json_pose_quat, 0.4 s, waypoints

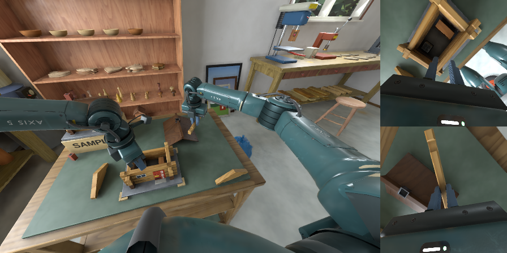R 606 -176 91, 14 -11 -98, -61 -79 0, 14. L 394 81 130, 6 -10 -99, -90 -43 -1, 27. Base. Camera 111 -21 500, 74 -19 -64, -25 -97 0
{"right": {"position": [0.606, -0.176, 0.091], "rotation": [0.028, 0.942, -0.323, 0.084], "gripper": 0.014}, "left": {"position": [0.394, 0.081, 0.130], "rotation": [0.029, 0.843, -0.535, 0.052], "gripper": 0.027}, "base": [0.000, 0.000, 0.000]}

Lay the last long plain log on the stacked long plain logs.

{"right": {"position": [0.553, -0.067, 0.122], "rotation": [0.041, 0.862, -0.501, 0.071], "gripper": 0.009}, "left": {"position": [0.415, 0.161, 0.131], "rotation": [0.005, 0.942, -0.333, 0.032]}}
